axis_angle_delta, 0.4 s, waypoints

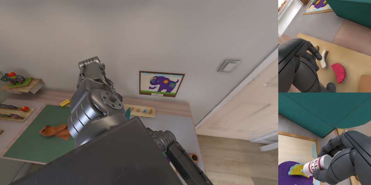R 218 213 99, 0 0 -100, -30 95 0, 22, tips 13 21 104, 20 55 104, 5 56 105, -9 36 47, -18 35 42. L 188 570 46, 0 -1 -100, -43 90 -1, 32, tips 13 -8 92, 12 -70 92, 5 -36 62, -8 -34 55, -18 -33 50. Base. Head 59 49. Camera 92 71 746, 34 56 -75, 86 -52 0

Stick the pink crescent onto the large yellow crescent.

right position: 5.6 -6.1 5.1; rotation: -0.77 0.64 -0.01 0.1; gripper: 0.7; thumb: 0.0 0.9 -0.2; index: -0.1 -0.5 0.0; middle: 0.1 -0.4 -0.2; ring: 0.0 0.0 0.1; little: 0.0 0.0 0.0
left position: -0.2 -0.2 -3.2; rotation: 0.11 -0.08 -0.99 2.1; thumb: 0.0 0.0 0.0; index: 0.0 0.0 0.0; middle: 0.0 0.0 0.0; ring: 0.0 0.0 -0.1; little: 0.0 0.0 0.0
base: 0.0 0.0 0.0
